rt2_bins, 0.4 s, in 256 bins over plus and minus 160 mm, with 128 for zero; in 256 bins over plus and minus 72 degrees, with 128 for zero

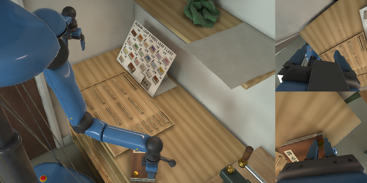R 132 -598 872, 0 1 -100, -94 -34 0, 23. L 596 125 1026, 0 0 -100, 26 -96 0, 94. Base. Camera -534 -852 2136, 63 31 -72, 45 -89 1

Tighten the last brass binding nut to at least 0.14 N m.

0 128 128 128 128 128 134 152 128 128 128 128 128 128 0 128 128 128
